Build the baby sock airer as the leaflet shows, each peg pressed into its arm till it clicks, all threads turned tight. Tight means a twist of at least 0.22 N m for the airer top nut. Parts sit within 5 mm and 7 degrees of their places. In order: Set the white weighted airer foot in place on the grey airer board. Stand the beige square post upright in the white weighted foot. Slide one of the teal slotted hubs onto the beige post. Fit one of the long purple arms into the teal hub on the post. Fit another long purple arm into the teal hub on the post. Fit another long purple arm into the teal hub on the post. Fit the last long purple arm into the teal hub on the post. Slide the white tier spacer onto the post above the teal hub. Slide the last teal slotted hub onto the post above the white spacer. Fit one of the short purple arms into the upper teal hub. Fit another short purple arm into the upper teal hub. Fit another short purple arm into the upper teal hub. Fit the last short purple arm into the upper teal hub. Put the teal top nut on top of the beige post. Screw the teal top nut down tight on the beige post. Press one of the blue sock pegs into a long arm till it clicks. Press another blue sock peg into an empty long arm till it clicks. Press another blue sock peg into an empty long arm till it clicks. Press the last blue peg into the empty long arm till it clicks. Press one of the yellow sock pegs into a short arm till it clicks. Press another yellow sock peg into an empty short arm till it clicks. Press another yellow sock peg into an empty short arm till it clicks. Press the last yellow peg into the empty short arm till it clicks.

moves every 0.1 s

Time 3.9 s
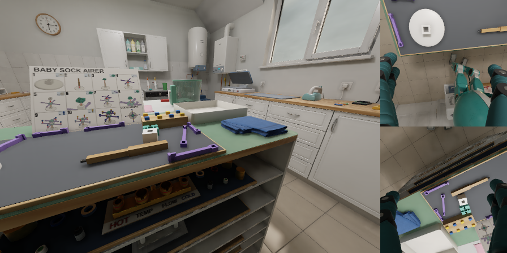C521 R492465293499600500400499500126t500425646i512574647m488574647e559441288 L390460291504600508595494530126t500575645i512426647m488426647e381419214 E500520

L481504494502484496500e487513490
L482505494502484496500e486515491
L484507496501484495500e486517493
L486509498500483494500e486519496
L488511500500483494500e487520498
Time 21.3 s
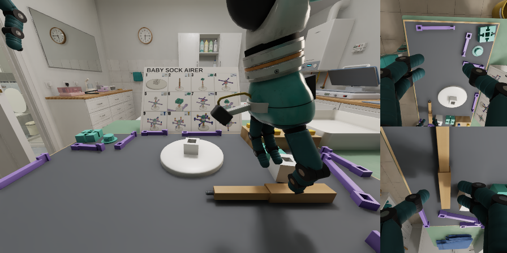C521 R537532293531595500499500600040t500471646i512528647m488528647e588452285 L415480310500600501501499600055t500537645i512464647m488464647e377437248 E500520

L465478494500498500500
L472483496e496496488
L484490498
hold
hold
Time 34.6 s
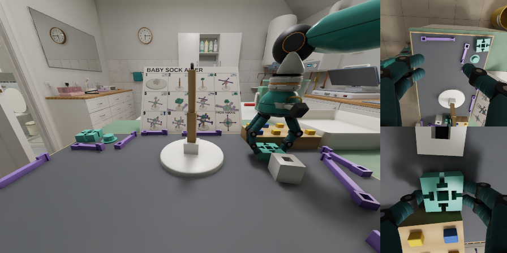C521 R554541327500600500400500509053t500464645i512534647m488533647e608471277 L405474308500600501500499600055t500537645i512464647m488464647e375436243 E500520

Rt500525493i500482496m500483496
R499494500t500526492i500481495m500481495e499493500
R496483500t500526492i500479495m500479495
R489470500
R481461500
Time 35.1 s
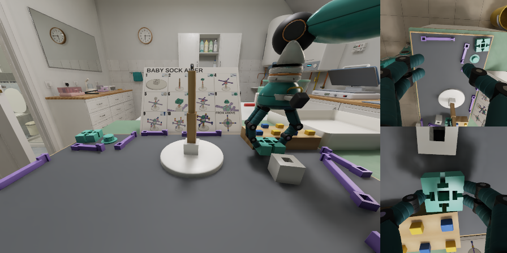C521 R551534327500600500400500509049t500467645i512533646m488533647e606467277 L405474308500600501500499600055t500537645i512464647m488464647e375436243 E500520

R476455501500501500500
R474453501
R473453500500501500500
R473453500e479476509
R474454500500501500500e478475508
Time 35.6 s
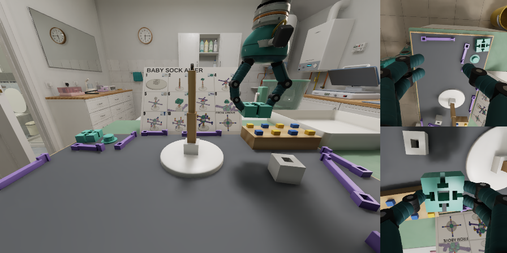C521 R537509327499600500401499511049t500467645i512533646m488533647e597456282 L405474308500600500500500600055t500537645i512464647m488464647e375436243 E500520

R474454500e476477507
R473453501e474477506
R472453501500501500500
R468460500
R461467500500501500500
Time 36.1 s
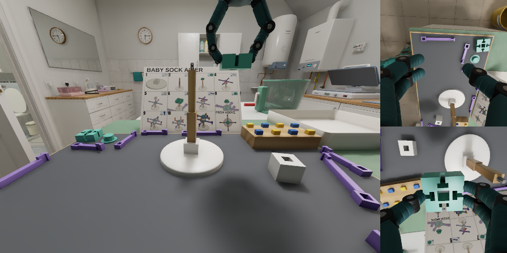C521 R522484327499600500401499512049t500467645i512533646m488533647e582444286 L405474308500600500500500600055t500537645i512464647m488464647e375436243 E500520

R458479500
R459492500501501500500
R467502500
R479508500
R490508500500500501500
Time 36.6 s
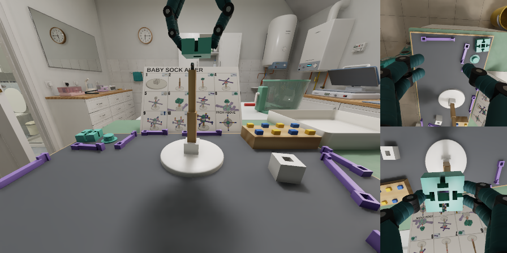C521 R503480327500600501401500513049t500467645i512533646m488533647e564442288 L405474308500600500500500600055t500537645i512464647m488464647e375436243 E500520

R497505500
hold
hold
R498501500
R496503500e497497499
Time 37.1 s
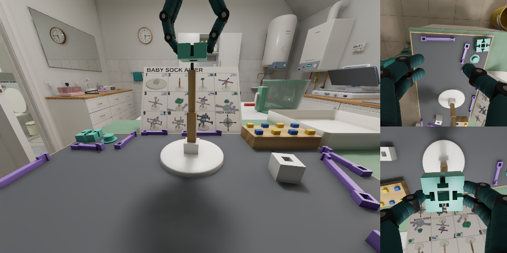C521 R502482327499600500401499513049t500467645i512533646m488533647e564443288 L405474308500600501500499600055t500537645i512464647m488464647e375436243 E500520

R497506500
R499508499
R500510500
R500507500
R500505500
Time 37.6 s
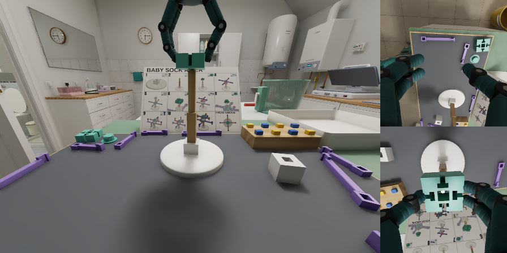C521 R501486326499600500401499513049t500467645i512533646m488533647e564444288 L405474308500600500500500600055t500537645i512464647m488464647e375436243 E500520

R500504500
R500503500
R500503500
hold
hold
